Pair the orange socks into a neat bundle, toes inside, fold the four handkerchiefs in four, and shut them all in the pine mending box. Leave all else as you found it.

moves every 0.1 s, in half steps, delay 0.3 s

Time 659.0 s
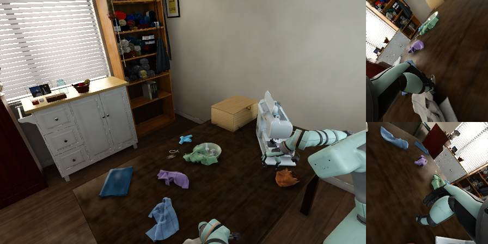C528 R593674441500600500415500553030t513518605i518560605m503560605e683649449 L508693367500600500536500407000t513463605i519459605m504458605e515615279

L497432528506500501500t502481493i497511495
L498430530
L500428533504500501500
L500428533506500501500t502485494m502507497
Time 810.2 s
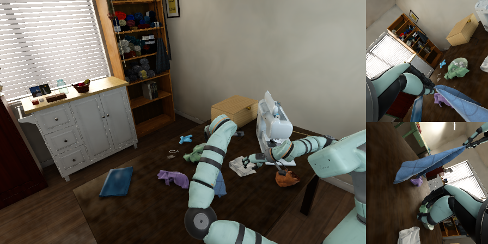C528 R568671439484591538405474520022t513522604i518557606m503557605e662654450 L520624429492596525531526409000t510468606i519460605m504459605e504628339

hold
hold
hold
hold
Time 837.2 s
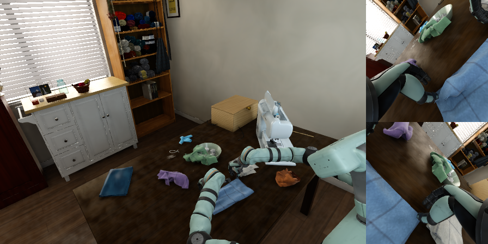C528 R557708466504600494443507582020t513522604i517556605m503556605e644666445 L513706435500600500549500413031t513482605i518439605m504439605e503665343

R499498504506500503500 L499510506
L500504502
hold
hold
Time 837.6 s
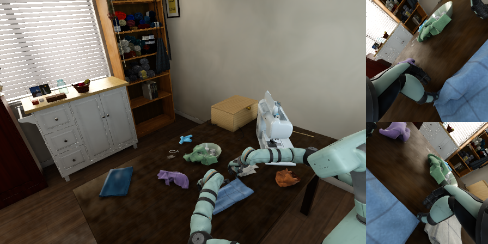C528 R557709468501600498443502582020t513522604i517556605m503556605e645667445 L512709437500600500549500413031t513482605i518439605m504439605e504667344

hold
R500470500500496500500t500496500i500505500m500505500 L500468500500502500500
R500448502500492500500 L498442500500506500500
R502446502500486502500 L498440498500512500500
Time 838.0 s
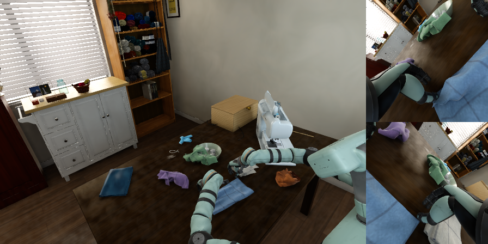C528 R556709468500600500443500582020t513522604i517556605m503556605e645667445 L512709437500600500549500413031t513482605i518439605m504439605e504668344

R502454500500482502500 L499452496500516500500
R504462499500476500500 L497460495500522500500
R509464498500472500500 L495464493500526500500
R513466494500470500500 L494466489500530500500
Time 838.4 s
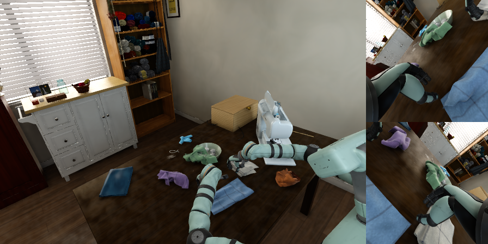C528 R556699469500600500436500577029t512519604i517560605m503560605e646664446 L511699437500600500544500410031t513482605i518439605m504439605e503663344

R516468491500470500500 L493468484500530500500
R520470492500470500500 L491470482500530500500
R524474490500470500500 L492474480500532500500
R529480487498470500500 L492478478500530500500
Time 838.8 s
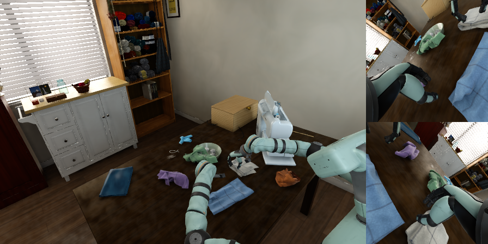C528 R558692468500600500421500562029t513519604i517561605m503561605e649661447 L510692436500600500524500403031t513482605i518439605m504439605e502660341

R529482485498470500500 L492482476500528500500
R531484486500472500500 L492486476500528500500
R531490486500476500500 L490490476500526500500e496498487
R531492486498478500500 L493494474500522500500
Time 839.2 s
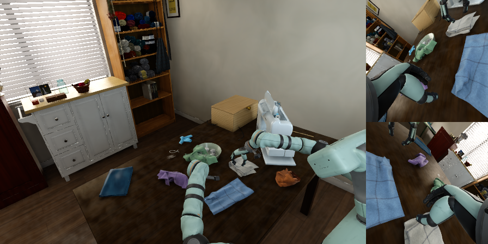C528 R563688466500600500409500542029t513519604i517561605m503561605e656660449 L507687431500600500501500400031t513482605i518439605m504439605e500659337

R529494485498480500500 L494494476500518500500
R518496489 L498494487498512500500
L501496496
L502498498500500500500
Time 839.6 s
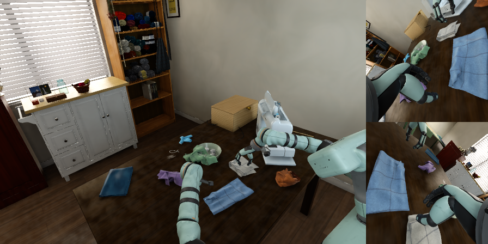C528 R570686463500600500403500524029t513519604i517561605m503561605e663661450 L505686426499600500482500402031t513482605i518439605m504439605e498659332

R500498500500498500500
hold
R502496498500500500500
R503496496t500496500i500503500m500503500 Lt500502500i500499500m500498500
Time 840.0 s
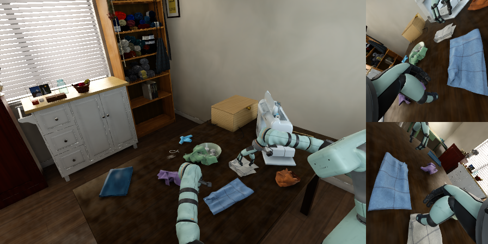C528 R571686462500600500402500521029t513519604i517561605m503561605e665661450 L505686425500600500478500402031t513482605i518439605m504439605e498659332

R504498489500494500500t500494500i500505500m500505500 L504498501500506500500t500505500i500496500m500495500
R506498481500486500500 L507498503500514500500
R507498475500484500500 L511498504500516500500i500497500
R503500472500482500500 L515498505500518500500
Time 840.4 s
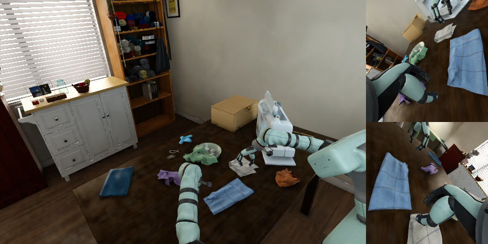C528 R571686462500600500402500520032t512517604i517562605m503562605e664661450 L505686425500600500478500402032t513483605i518438605m504438605e498659332

R500502469500480500500 L517500507500520500500
R498502469500478500500 L518502512500520500500
R494504466500478500500 L524504513500522500500
R489506463500476500500 L528506514500524500500
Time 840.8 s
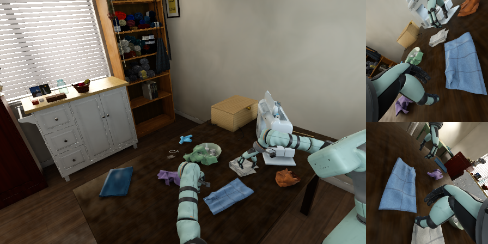C528 R571687456500600500400500507040t512513604i517566605m503565605e665662450 L508687427500600500465500406040t512487605i518435605m504434605e499660334

R485508460498476500500 L530508516500524500500
R483510462498476500500 L533510519502524500500
R479510463500474500500 L535512519502526500500
R475512462500474500500 L537512519500526500500
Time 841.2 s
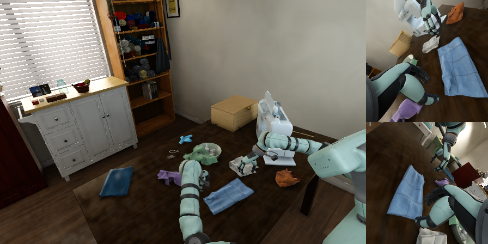C528 R569688449500600500401500489040t512513604i517566605m503565605e663664449 L513688430500600499449500414040t512487605i518435605m504434605e501662340

R473512462500474502500 L537512519500524500500
R470514466500476502500 L539512520500524500500
R463516462500480500500 L546516523500524500500
R453518458500484500500 L554518529500522500500
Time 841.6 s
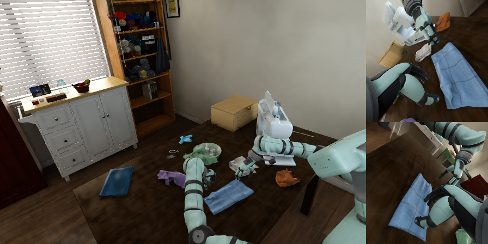C528 R564692441500600500405500470040t512513604i517566605m503565605e656667448 L520692435500600500433500426040t512487605i518435605m504434605e505664347

R449522458502486500500 L555522529502522500500
R453526460502486500500 L554526527502520502500
R465530471500488502500 L539530518500516502500
R481532484500492502500 L523532507500512500500
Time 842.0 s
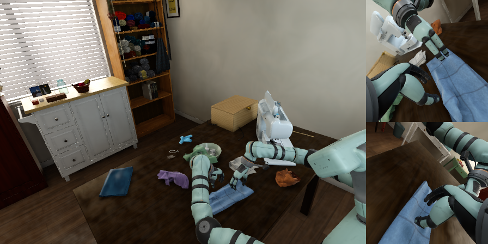C528 R554696432500600499410500456040t512513604i517566605m503565605e646670445 L531696441500600500421500439040t512487605i518435605m504434605e511666356

R493538493 L512538500502508500500
R501538496 L507538497
R502524498 L503522496500500500500
L500506498
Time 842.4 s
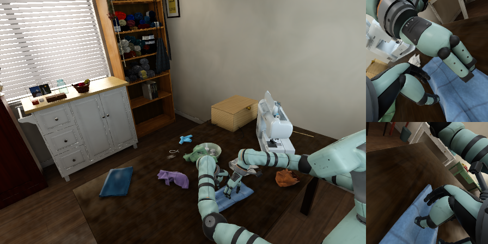C528 R547704427500600500414500449040t512513604i517566605m503565605e637673440 L538704444500600500414500449040t512487605i518435605m504434605e517669363

hold
hold
hold
hold
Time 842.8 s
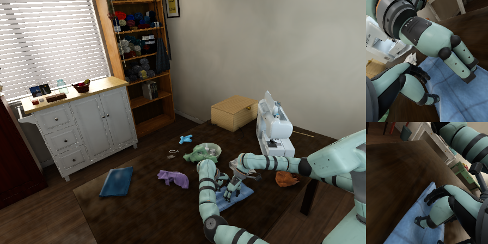C528 R547709427500600500414500449040t512513604i517566605m503565605e637677439 L538709444500600500414500449040t512487605i518435605m504434605e518673362

R502498498
R502502498 L503498496
R502504498 L503500496
R502502498
R502502498 L502498498
R502502498 L502498498
R502502498 L500500498
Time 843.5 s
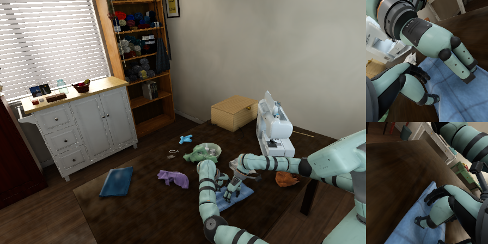C528 R547710427500600500414500449040t512513604i517566605m503565605e637677439 L538709444500600500414500449040t512487605i518435605m504434605e518673362

R500502498
L502498498
hold
Rm500501500
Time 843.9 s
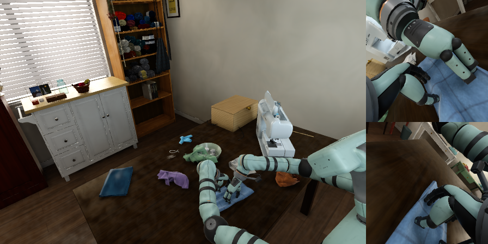C528 R547711427500600500414500449040t512513604i517566605m503565605e638678439 L538710444500600500414500449040t512487605i518435605m504434605e518673362

Ri501500500
hold
R502502498t500500501 L500498498
hold
Rt500501501m500501501 L502500498
hold
Rm500501501
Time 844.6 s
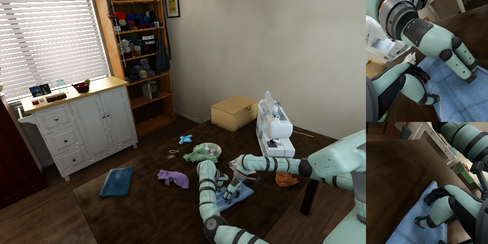C528 R547711427500600500414500449040t512513604i518565605m503565605e638678439 L538710444500600500414500449040t512487605i518435605m504434605e518673362

L500500498
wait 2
Rt501504499i499497500m500498500 Lt500496500i500503500m500503500
Rt500506499i499495500m500495500 Lt500493500i500505500m500505500
L502500498i500505500
Ri500496500m500495500 Lt500494500i500505500m500505500
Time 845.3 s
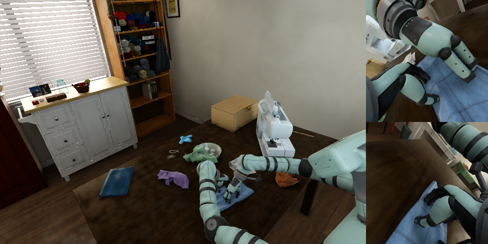C528 R547711427500600500414500449039t512513605i518565605m503565605e637678439 L538711444500600500414500449040t512487605i518435605m504434605e519674362

Rt500504500i500496500m500495500 L500502498t500494499i500505500m500505500
Ri500496500m500495500 Lt500494499i500505500m500505500
Rt500504500i500496500m500495500 Li500505500m500505500
Rt500504500i500496500m500495500 L502500498t500496500i500505500m500504500
